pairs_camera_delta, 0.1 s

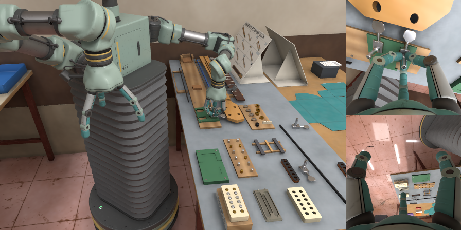R -163 4 681, 2 84 55, 55 -47 69, 142, tips 0 -82 147, 71 41 147, -71 41 147. L 191 -12 1225, -2 79 62, 76 41 -50, 8, tips 0 12 146, 10 -5 146, -11 -6 146. Base. Camera 709, -2 -84 -55

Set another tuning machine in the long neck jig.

R: position x=+0 y=+0 z=+0 rotation rx=-0.1 ry=+0.0 rz=+0.0 | L: position x=+0 y=+1 z=+1 rotation rx=-1.6 ry=+1.1 rz=-1.6 grip=-8 thumb thumb_x=+0 thumb_y=-10 thumb_z=-5 index index_x=-13 index_y=+7 index_z=-8 middle middle_x=+12 middle_y=+7 middle_z=-7 | base forward=+0 left=+0 turn_left=+0.0
